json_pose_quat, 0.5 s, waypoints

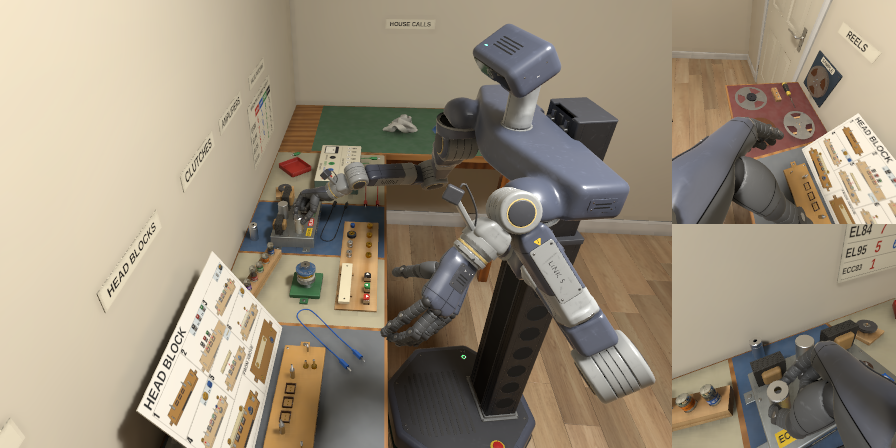R 532 -310 94, 51 40 -76, 62 -78 0, 12, tips 15 28 124, 15 66 125, 7 45 63, -11 43 56, -22 42 51. L 376 394 418, 67 -37 -65, -28 -93 23, 96, tips 15 12 123, 21 -106 124, 4 -106 125, -13 -107 122, -28 -104 102. Base. Camera 514 922 972, -7 -80 -59, -100 9 -1
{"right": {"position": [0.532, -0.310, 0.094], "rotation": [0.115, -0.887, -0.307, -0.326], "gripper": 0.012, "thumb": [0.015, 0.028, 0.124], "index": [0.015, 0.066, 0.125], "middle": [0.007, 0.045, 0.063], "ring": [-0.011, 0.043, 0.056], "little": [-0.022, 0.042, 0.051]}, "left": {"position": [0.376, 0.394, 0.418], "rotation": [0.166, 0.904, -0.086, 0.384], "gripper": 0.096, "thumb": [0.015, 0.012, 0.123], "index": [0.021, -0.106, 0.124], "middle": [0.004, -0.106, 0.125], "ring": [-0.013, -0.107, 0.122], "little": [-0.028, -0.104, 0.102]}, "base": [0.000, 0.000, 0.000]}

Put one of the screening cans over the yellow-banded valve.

{"right": {"rotation": [0.115, -0.887, -0.307, -0.325], "gripper": 0.017, "thumb": [0.015, 0.024, 0.124], "index": [0.015, 0.070, 0.125], "ring": [-0.010, 0.043, 0.056]}}
